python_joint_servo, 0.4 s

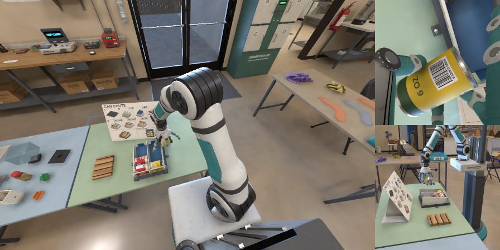R joints -24 29 114 0 38 8, 498 197 146, 0 -1 -100, 96 28 0, 55, tips 0 -36 146, 97 -32 142, 20 29 146, -20 28 146, -91 -30 144. Torso joints 718. Base. Camera 16 168 879, 61 -16 -77, -26 -97 0
arm.servo_j([-0.423, 0.499, 1.990, -0.008, 0.655, 0.146])
arm.gripper.move(0.055)
arm.move_thumb(0.000, -0.036, 0.146)
arm.move_index(0.097, -0.032, 0.142)
arm.move_middle(0.020, 0.029, 0.146)
arm.move_ring(-0.020, 0.028, 0.146)
arm.move_little(-0.091, -0.030, 0.144)
torso.move(0.718)
base.move(0.000, 0.000, 0.000)

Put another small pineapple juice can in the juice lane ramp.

arm.servo_j([-0.563, 0.578, 1.845, -0.006, 0.719, 0.559])
arm.gripper.move(0.040)
arm.move_thumb(0.000, -0.026, 0.143)
arm.move_index(0.101, -0.033, 0.140)
arm.move_middle(0.018, 0.021, 0.144)
arm.move_ring(-0.018, 0.020, 0.143)
arm.move_little(-0.089, -0.029, 0.145)
